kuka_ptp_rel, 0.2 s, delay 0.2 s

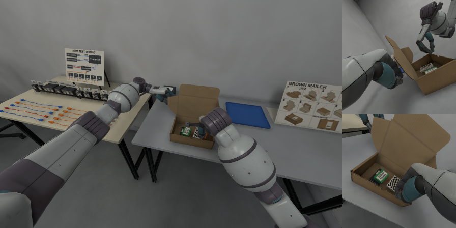R joints 55 22 -40 119 13 -99 46, 668 -41 113, 0 0 -100, 100 0 0, 0, tips 21 50 153, 30 64 154, 6 63 154. L joints 82 28 -42 43 124 -84 -90, 873 181 143, 1 -62 -78, -3 78 -62, 0, tips 20 -50 153, 29 -65 154, 6 -63 154. Torso joints 467. Base. Camera 205 18 655, 73 18 -66, 24 -97 0

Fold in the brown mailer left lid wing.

R: PTP_REL {A1 -0.02, A2 0.02, A3 0.01, A4 0.09, A5 -0.01, A6 -0.03, A7 0.02}
L: PTP_REL {A1 -0.08, A2 0.08, A3 0.05, A4 0.25, A5 -0.02, A6 0.07, A7 0.10}
